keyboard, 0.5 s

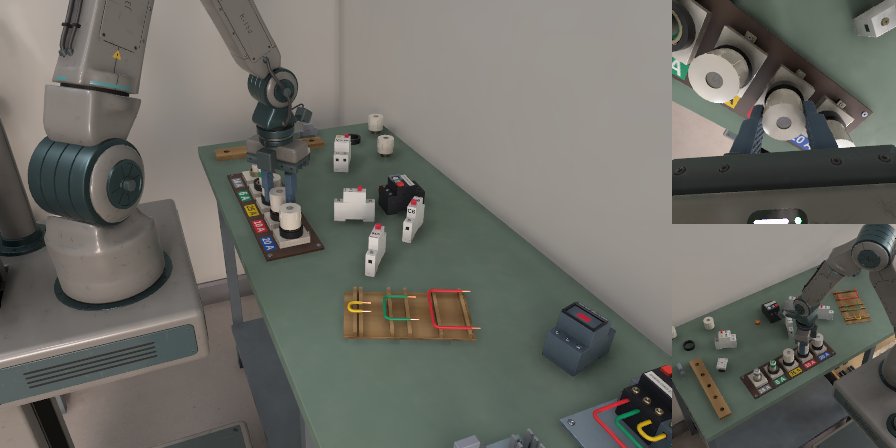R -112 515 947, 0 100 0, 88 0 -48, 39. Base. Camera 1378, 0 52 85, 100 0 0

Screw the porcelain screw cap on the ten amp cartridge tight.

> f1 e59 x6
